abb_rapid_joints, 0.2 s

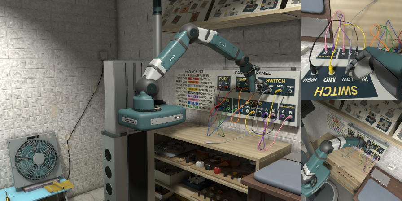R joints -72 35 82 26 -155, 310 673 303, 52 80 -30, -38 -10 -92, 1, tips 16 35 124, 16 58 126, 6 45 64. Torso joints 660. Base. Camera 1051 -822 457, -76 64 -14, 65 76 -1
MoveAbsJ [-71.8,34.5,82.4,25.6,-155.5], vmax, fine, tool0;
g_MoveTo 1.3;
Set_thumb [15.6,35.0,124.0];
Set_index [16.0,57.8,125.5];
Set_middle [6.3,44.8,64.4];
Set_torso [660.2];
Set_base [0.0,0.0,0.0];

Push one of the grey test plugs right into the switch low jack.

MoveAbsJ [-71.8,34.6,82.3,25.7,-155.4], vmax, fine, tool0;
g_MoveTo 8.0;
Set_thumb [14.7,31.0,124.0];
Set_index [14.9,63.3,125.5];
Set_middle [6.3,43.7,74.6];
Set_base [0.2,0.0,0.0];
